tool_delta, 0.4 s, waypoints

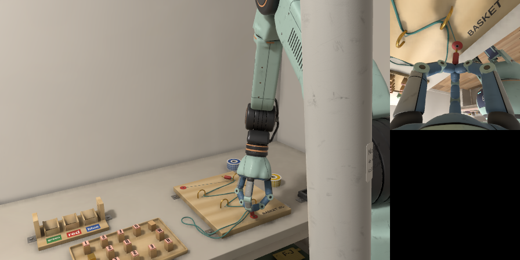R 140 494 805, -12 96 -26, 61 -14 -78, 0, tips 0 -8 134, 6 4 134, -5 3 135. Base. Camera 548, -1 31 95, 100 2 0

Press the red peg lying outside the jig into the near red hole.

R493507509t500506496i494496496m508495494 B500500500
